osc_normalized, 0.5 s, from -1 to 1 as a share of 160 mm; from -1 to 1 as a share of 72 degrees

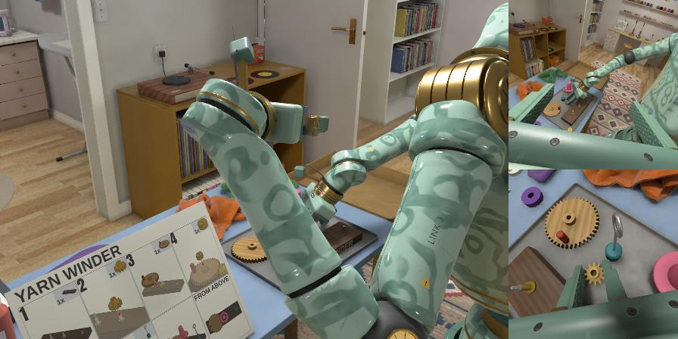R 506 49 33, 39 47 -79, 76 -65 0, 27. L 295 337 454, 36 -88 -31, -93 -38 1, 110. Camera -172 878 712, 63 -65 -43, -72 -69 -1

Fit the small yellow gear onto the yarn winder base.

[-0.002, 0.003, 0.009, -0.001, -0.002, 0.006, 1.00, 0.000, 0.000, 0.000, 0.000, 0.000, 0.000, -1.00]
